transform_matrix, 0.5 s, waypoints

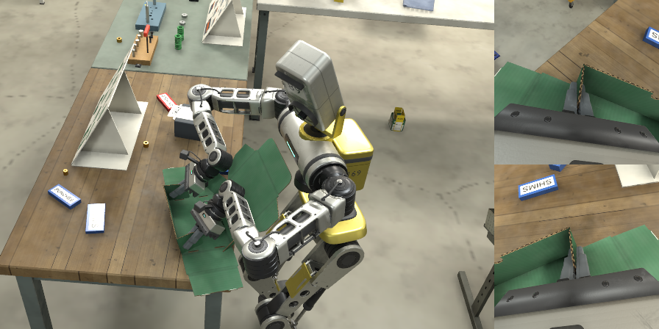R 449 -112 900, 67 -18 -72, -21 -98 5, 2. L 449 112 899, 67 18 -72, 21 -98 -4, 2. Base. Camera 671 1251 2199, -25 -72 -65, -96 26 7
right matrix: 0.712 -0.212 0.669 0.449 -0.123 -0.976 -0.179 -0.112 0.691 0.045 -0.721 0.900; gripper: 0.002
left matrix: 0.714 0.214 0.667 0.449 0.125 -0.976 0.179 0.112 0.689 -0.044 -0.724 0.899; gripper: 0.002
base: 0.000 0.000 0.000

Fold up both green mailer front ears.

right matrix: 0.726 0.120 0.677 0.449 0.068 -0.992 0.103 -0.120 0.685 -0.029 -0.728 0.898; gripper: 0.012
left matrix: 0.731 -0.118 0.672 0.449 -0.070 -0.993 -0.099 0.120 0.679 0.025 -0.734 0.898; gripper: 0.017
